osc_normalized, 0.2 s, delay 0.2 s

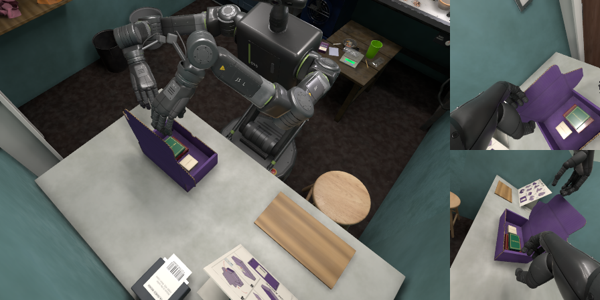R 522 -171 1008, 8 14 -99, 40 90 16, 37, tips 16 23 124, 21 74 125, 4 76 125, -12 74 122, -27 75 109. L 605 40 1169, -1 0 -100, -99 16 1, 41, tips 15 -19 124, 21 -75 125, 4 -75 125, -13 -76 122, -28 -78 110. Base. Camera 865 449 1804, -39 -32 -86, -67 74 2

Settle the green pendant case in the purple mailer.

[0.083, 0.201, -0.087, -0.081, 0.038, 0.199, 0.52, 0.002, 0.033, -0.001, 0.000, -0.020, 0.000, 0.000, -0.021, 0.000, 0.000, -0.019, 0.000, 0.000, -0.014, 0.000, 0.121, 0.012, -0.002, 0.000, 0.000, 0.000, 0.13, 0.000, 0.000, 0.000, 0.000, 0.000, 0.000, 0.000, 0.000, 0.000, 0.000, 0.000, 0.000, 0.000, 0.000, 0.000, 0.000, 0.000, 0.000]
